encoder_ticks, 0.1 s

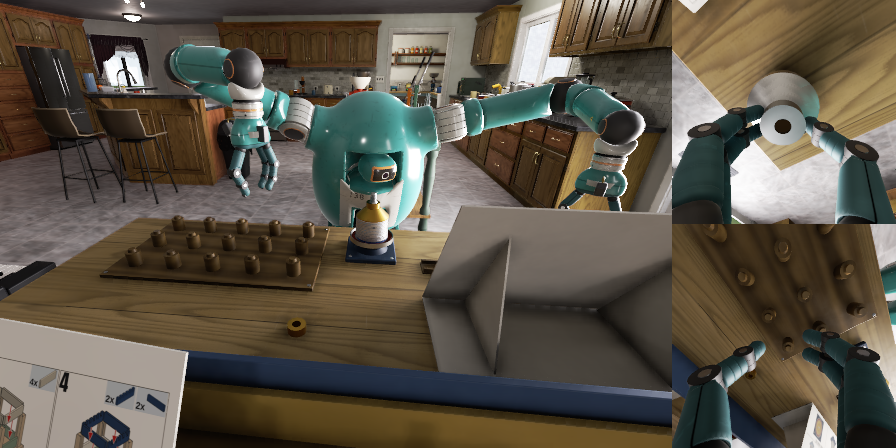R joints 151 92 -114 117 -64 87 82, 417 -291 201, 0 -1 -100, -84 55 0, 41, tips 0 -30 145, 12 28 146, -12 28 147. L joints 120 112 -104 108 -77 79 -114, 406 485 93, 1 -1 -100, -65 -76 0, 41, tips 0 29 146, 12 -29 147, -12 -28 147. Torso joints 413. Base. Camera 1097 -114 423, -91 0 -42, 0 100 0
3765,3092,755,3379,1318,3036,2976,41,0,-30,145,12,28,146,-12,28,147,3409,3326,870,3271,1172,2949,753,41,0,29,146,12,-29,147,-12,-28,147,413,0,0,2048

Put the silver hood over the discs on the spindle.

3765,3092,755,3379,1318,3036,2976,41,0,-30,145,12,28,147,-12,28,147,3409,3326,870,3272,1172,2949,754,23,0,6,138,12,-12,143,-12,-9,142,413,0,0,2048
